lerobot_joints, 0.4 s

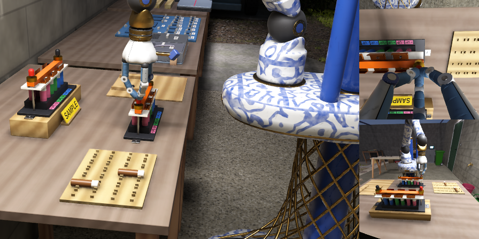R joints -36 29 -8 105 5 46 -34, 456 222 131, 1 0 -100, 51 86 1, 0, tips 0 -7 146, 6 4 148, -6 4 148. Torso joints 591. Base. Camera 265 1389 557, 6 -92 -39, -99 -9 5
{"j1.pos": -35.8, "j2.pos": 29.0, "j3.pos": -8.1, "j4.pos": 105.0, "j5.pos": 5.0, "j6.pos": 45.8, "j7.pos": -33.9, "grip.pos": 0, "thumb_x.pos": 0.0, "thumb_y.pos": -6.9, "thumb_z.pos": 146.2, "index_x.pos": 6.3, "index_y.pos": 4.1, "index_z.pos": 147.6, "middle_x.pos": -6.5, "middle_y.pos": 3.9, "middle_z.pos": 147.6, "t1.pos": 591.1, "forward.pos": 0.0, "left.pos": 0.0, "turn_left.pos": 0.0}

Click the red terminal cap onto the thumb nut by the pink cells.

{"j1.pos": -31.6, "j2.pos": 25.7, "j3.pos": -7.9, "j4.pos": 106.1, "j5.pos": 4.0, "j6.pos": 48.3, "j7.pos": -40.2, "grip.pos": 17, "thumb_x.pos": 0.0, "thumb_y.pos": -20.9, "thumb_z.pos": 146.1, "index_x.pos": 18.1, "index_y.pos": 10.5, "index_z.pos": 146.4, "middle_x.pos": -18.3, "middle_y.pos": 11.0, "middle_z.pos": 145.9, "t1.pos": 590.6, "forward.pos": 0.0, "left.pos": 0.1, "turn_left.pos": 0.0}
